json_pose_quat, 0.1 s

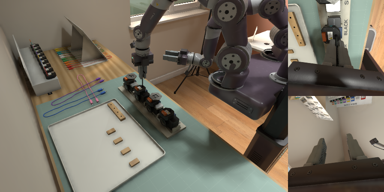R 476 142 192, 79 61 -1, -61 79 -1, 50. L 404 356 165, 1 0 -100, -23 -97 0, 8. Base. Camera -256 793 657, 65 -44 -62, -56 -83 0
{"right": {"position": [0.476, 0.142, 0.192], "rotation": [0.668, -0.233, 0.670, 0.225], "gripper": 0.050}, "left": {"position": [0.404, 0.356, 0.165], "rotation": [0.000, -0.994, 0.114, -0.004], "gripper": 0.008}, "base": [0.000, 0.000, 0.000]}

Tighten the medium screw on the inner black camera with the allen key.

{"left": {"position": [0.403, 0.356, 0.165], "rotation": [0.001, -0.993, 0.115, -0.004], "gripper": 0.000}}
